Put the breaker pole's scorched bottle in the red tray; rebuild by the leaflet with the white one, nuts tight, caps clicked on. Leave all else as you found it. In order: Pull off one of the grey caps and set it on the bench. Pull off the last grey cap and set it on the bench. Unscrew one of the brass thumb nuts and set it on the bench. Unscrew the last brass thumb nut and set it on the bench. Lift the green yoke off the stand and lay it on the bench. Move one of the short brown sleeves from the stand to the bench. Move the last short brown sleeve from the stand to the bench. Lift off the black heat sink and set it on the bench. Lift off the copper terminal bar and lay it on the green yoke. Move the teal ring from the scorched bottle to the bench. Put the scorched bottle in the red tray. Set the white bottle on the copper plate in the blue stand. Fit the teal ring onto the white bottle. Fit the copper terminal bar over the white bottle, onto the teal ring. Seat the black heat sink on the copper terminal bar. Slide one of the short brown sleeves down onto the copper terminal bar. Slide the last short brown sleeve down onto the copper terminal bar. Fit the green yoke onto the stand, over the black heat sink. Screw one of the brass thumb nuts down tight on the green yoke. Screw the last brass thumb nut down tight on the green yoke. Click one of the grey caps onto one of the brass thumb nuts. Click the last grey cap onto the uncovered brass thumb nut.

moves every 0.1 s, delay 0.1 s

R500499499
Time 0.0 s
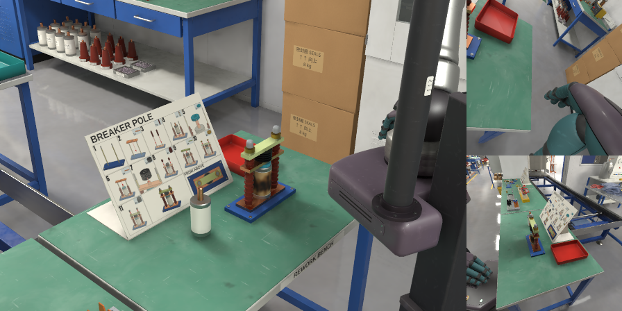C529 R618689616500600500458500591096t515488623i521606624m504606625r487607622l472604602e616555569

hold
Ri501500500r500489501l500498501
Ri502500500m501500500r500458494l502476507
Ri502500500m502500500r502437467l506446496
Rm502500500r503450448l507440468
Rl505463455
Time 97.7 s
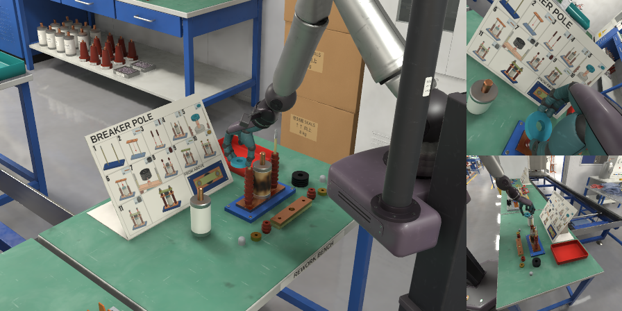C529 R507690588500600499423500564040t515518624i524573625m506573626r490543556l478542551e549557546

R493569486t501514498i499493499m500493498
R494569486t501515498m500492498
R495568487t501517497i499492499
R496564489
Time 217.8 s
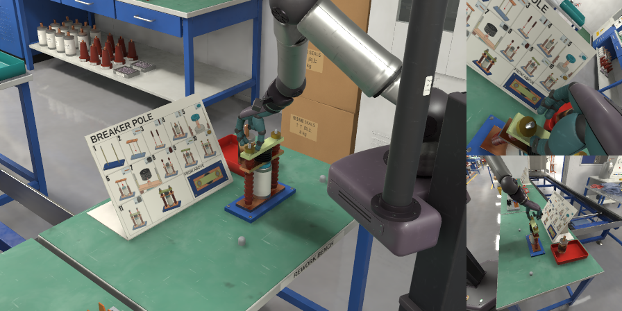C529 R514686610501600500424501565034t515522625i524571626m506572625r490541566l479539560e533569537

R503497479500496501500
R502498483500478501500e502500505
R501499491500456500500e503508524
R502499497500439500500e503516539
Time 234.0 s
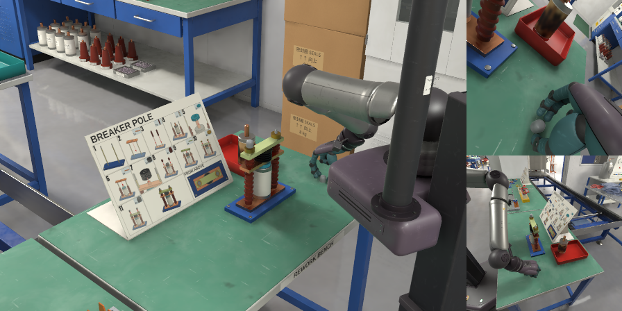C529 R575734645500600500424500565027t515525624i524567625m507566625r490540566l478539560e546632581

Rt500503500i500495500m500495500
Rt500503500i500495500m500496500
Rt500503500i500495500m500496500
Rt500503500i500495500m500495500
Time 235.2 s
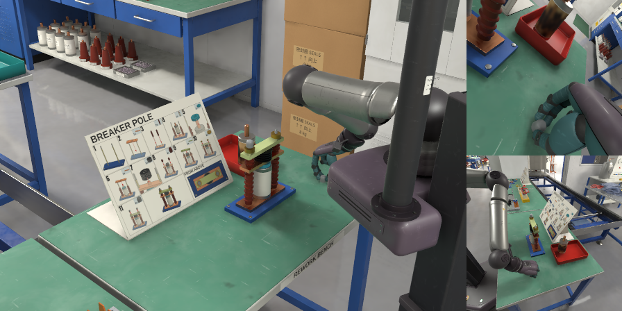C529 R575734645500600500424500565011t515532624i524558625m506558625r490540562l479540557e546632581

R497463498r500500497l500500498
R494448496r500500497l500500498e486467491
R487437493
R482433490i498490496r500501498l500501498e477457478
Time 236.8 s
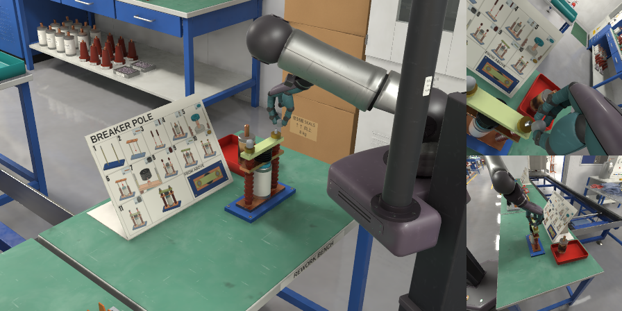C529 R535677627500600500424500565011t515532624i524557625m506557625r490542556l478541551e522590542

R498499498500499501500
hold
R501499499
R501499499500500500500
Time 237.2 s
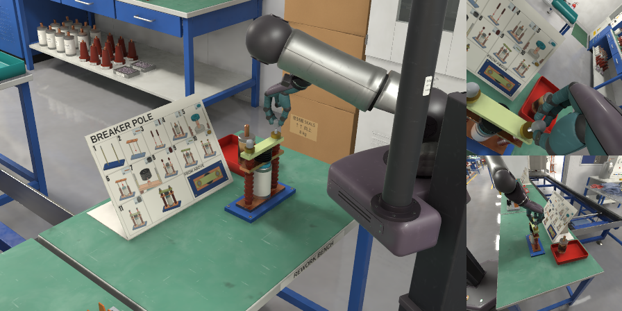C529 R534677627500600500424500564011t515532624i524557625m506557625r490542556l478541551e522590540

R501500500t503523492i497487495m499489495r500501500
R501503500t503525491
R501506500t503526490i497486494m499487494
R501508500i497485494
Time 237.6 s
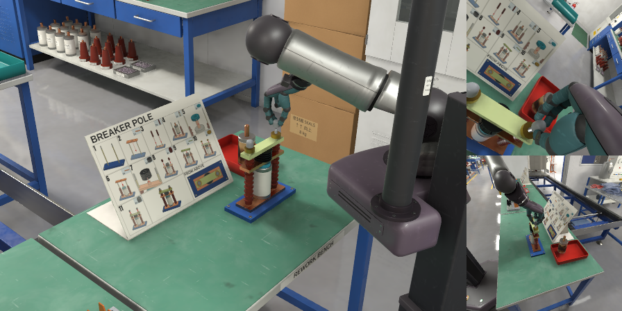C529 R534677627500600500424500565010t515532624i524558625m505557625r490543556l478541551e522590540

R501509500
R501511499
R501511499
R501512500
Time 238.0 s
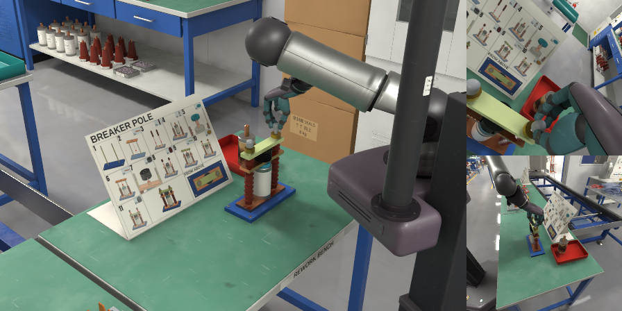C529 R534680627500600500424500564009t515532624i524557625m505556625r490543556l478541551e521591541

R501510500
R501510500
hold
R501509500m501491495
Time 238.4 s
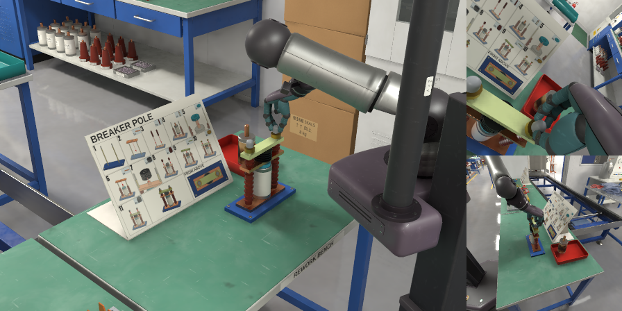C529 R534682627500600500424500565010t515531624i524556625m505555624r490543556l478541551e521593541

R501506500i497487495m501490495e497506498
R501500499
R501497499
hold
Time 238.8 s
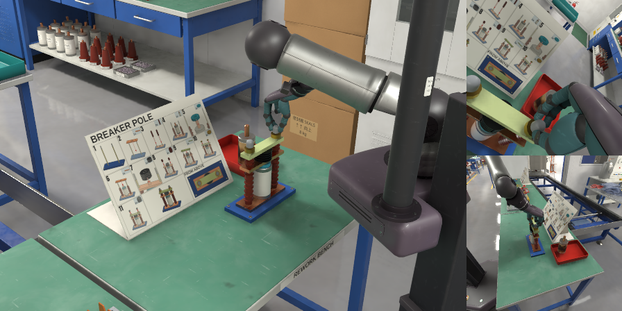C529 R534682627500600500424500565010t516531624i525557626m506555625r490543556l478541551e521593541

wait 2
R500499499t501520493i497489496m499491495
R500500499t500507499i499496499m500497499
R500501499t500499500i500501500m500501500
R500500499t500497500i500503500m500503500
R501494499t500496499i500506500m500506500
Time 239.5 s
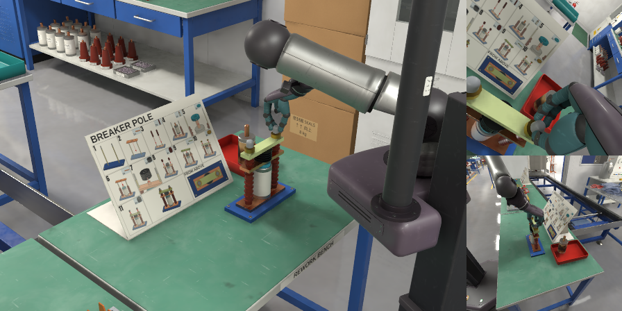C529 R534681627500600500424500565012t516529625i525557626m506556625r490543556l478541551e521593541

R502485498t500489499i501516499m500517500r500499502l500499501
R506470496t500490500i500513500r500498506l501498505
R511458492t500497501i499506500m500507501r500499504l500499504e506476487
R523457482t500490500i499511500m500512500l500499503e507473484
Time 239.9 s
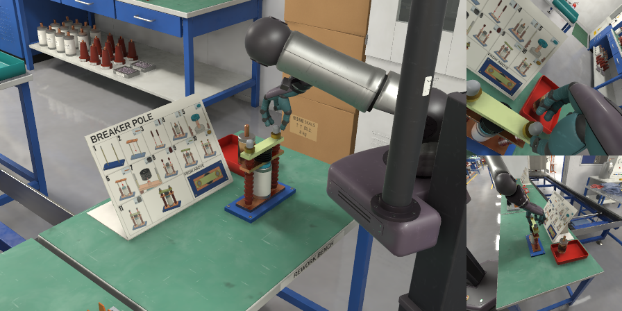C529 R534678626500600500424500565036t516520624i525571625m506570625r490542559l478540553e522590540

R534464472t500480500i499522500m500522500r500500502l500500502e508473483
R543474465t500470499i499528500m500532500e508475486
R544481464i500521499m500524500r500500502l501500502e508478489
R537487470t500488498i500511498r500500502e507484493
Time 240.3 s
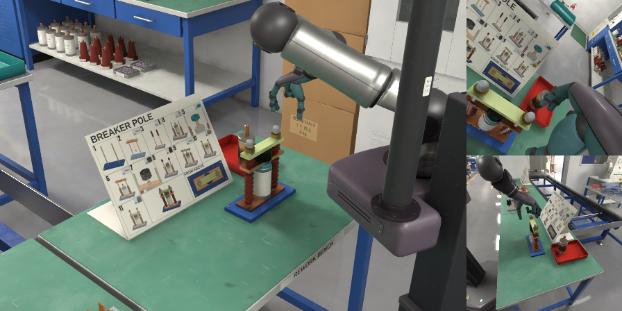C529 R542666619500600500424500565079t515500625i524594626m507594626r490541562l478539557e524581534

R527491478i500505498r500500502l500500502
R516495487l500500502
Rr500499501
Ri500501500r500499501
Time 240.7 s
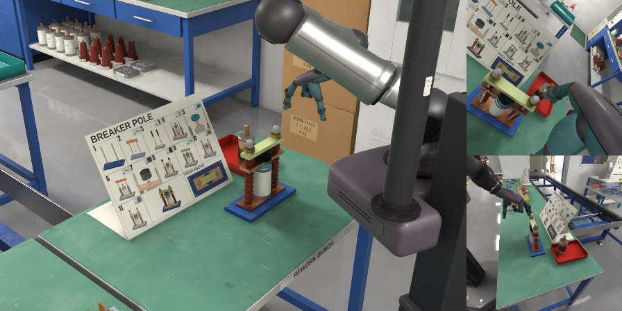C529 R552662611500600500424500565096t515488623i524605624m507606625r490541565l478539559e526576532

Rr500499501
hold
hold
hold
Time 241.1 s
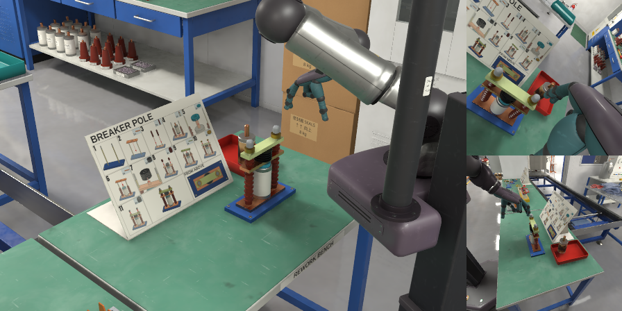C529 R553662611500600500424500564096t515488623i524606624m507606625r490540566l478539560e526576532

hold
hold
hold
hold
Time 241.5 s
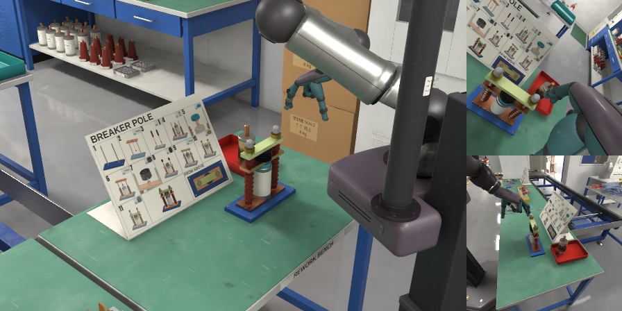C529 R553662611500600500424500564096t515488623i524606624m507606625r490540566l478539560e526576532

hold
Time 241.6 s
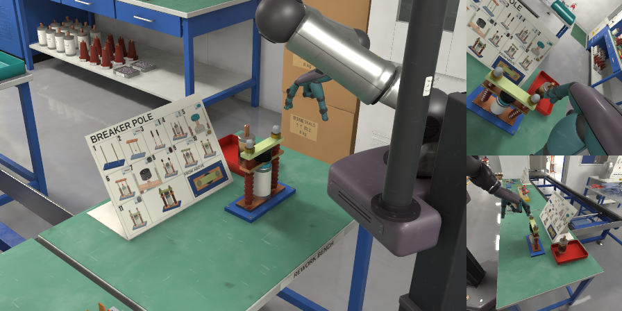C529 R553662611500600500424500564096t515488623i524606624m507606625r490540566l478539560e526576532

hold
hold
hold
hold
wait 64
done
